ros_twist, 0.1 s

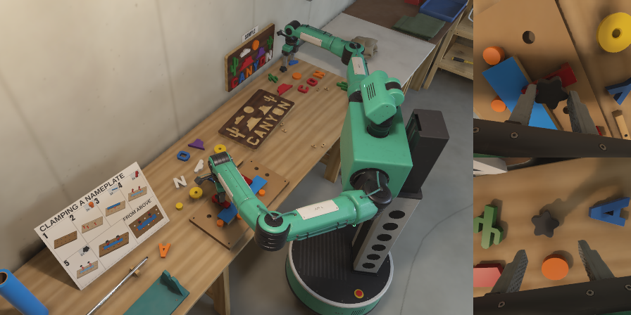R 398 -856 80, 1 1 -100, -48 -88 -1, 70. L 630 156 91, 3 0 -100, 39 -92 1, 43. Base. Camera 428 1086 1397, 9 -66 -75, -99 -14 0

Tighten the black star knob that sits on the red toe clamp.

right_twist: {linear: {x: 0.000, y: 0.000, z: 0.000}, angular: {x: 0.00, y: 0.00, z: 0.00}}
right_gripper: {position: 0.070}
left_twist: {linear: {x: -0.003, y: 0.000, z: -0.001}, angular: {x: 0.08, y: 0.04, z: -2.01}}
left_gripper: {position: 0.034}
cmd_vel: {linear: {x: 0.000, y: 0.000}, angular: {z: 0.00}}
